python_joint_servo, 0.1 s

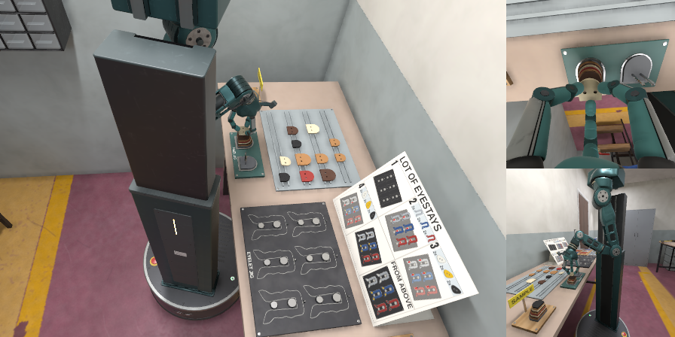R joints 52 -23 144 22 -87 150, 235 -131 87, 0 0 -100, -96 28 0, 27, tips 0 -21 152, 19 11 152, -19 11 152. Torso joints 776. Base. Camera -618 -240 979, 60 4 -80, 19 -98 10
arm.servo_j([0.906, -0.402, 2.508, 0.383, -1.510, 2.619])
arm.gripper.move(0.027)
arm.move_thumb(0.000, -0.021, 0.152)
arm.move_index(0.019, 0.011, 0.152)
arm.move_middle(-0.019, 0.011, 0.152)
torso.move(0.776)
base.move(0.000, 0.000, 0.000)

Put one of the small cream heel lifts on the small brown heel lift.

arm.servo_j([0.910, -0.402, 2.503, 0.390, -1.510, 2.608])
arm.gripper.move(0.012)
arm.move_thumb(0.000, -0.013, 0.149)
arm.move_index(0.008, 0.004, 0.147)
arm.move_middle(-0.008, 0.005, 0.147)
